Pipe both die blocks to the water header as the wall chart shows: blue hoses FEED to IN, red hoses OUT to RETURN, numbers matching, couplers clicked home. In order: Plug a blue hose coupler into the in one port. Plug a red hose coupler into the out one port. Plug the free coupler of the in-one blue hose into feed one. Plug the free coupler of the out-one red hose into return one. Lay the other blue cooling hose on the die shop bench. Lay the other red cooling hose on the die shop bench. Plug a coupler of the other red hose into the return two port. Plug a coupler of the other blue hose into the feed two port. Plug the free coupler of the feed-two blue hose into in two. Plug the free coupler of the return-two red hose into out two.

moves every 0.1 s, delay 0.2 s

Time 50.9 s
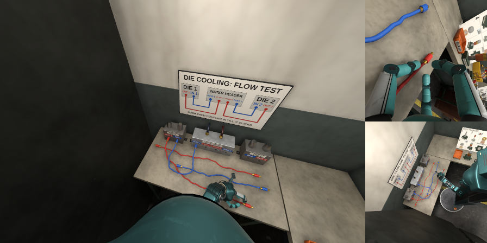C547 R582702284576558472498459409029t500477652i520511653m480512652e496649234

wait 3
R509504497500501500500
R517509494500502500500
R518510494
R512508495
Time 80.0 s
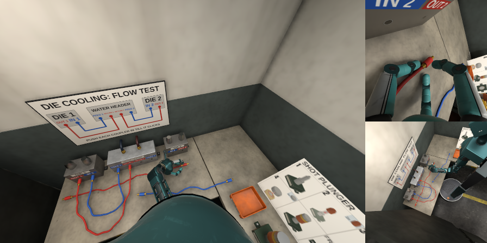C547 R497704337574559533562459433030t500477652i520512652m479512652e497649250

R503504501t500508500i494496500m507496500
R502504500t500502499i498499499m503498499
R501504500t500508497i489494495m511494495
R500504500t500513493i482490490m517490490
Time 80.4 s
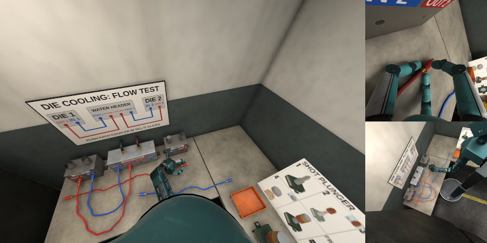C547 R500707339574559534563460433024t500481652i518510652m482510652e497649251

R500503500t500514494i482489490m518490490
hold
Rt500510495i488493493m514492492
Rt500511494i487493492m515491491
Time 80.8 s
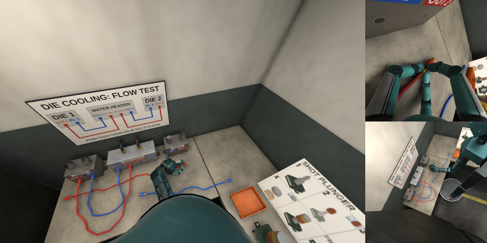C547 R500708339574558534562460433009t500487650i510506649m489507650e497649251

Rt500512494
R500499500
R501495500
R501489500
R500485500t500507497i494496498m510494495
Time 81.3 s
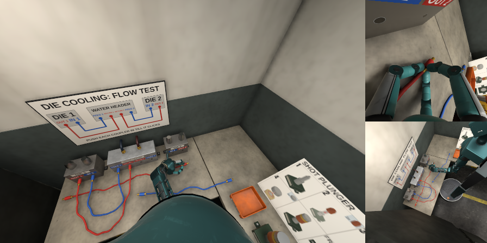C547 R500707339574558534562460433008t500487650i509505648m489506650e497649251

R500483500i495497498
R500485499t500508496
R500490500t500509496m511494494
R500494501i496497498
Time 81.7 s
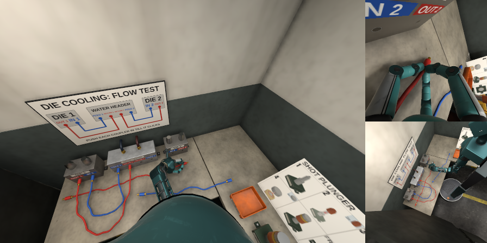C547 R500703338574559533563460433006t500486651i505503647m489507650e498649249

hold
R500499500
Rt500509496m512493494
hold
